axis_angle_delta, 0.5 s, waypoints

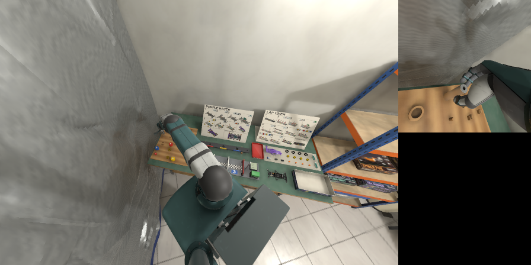R 761 -88 91, 3 -2 -100, 99 -12 3, 35, tips 15 22 124, 24 72 125, 6 72 125. Base. Camera -4 125 1053, 45 -38 -81, -65 -76 0

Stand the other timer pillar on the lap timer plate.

position: 0.0 0.0 -1.6; rotation: 0.34 -0.77 -0.55 0.7; gripper: 3.5; thumb: 0.0 0.0 0.0; index: 0.1 0.0 0.1; middle: 0.0 0.0 0.0
base: 0.0 0.0 0.1
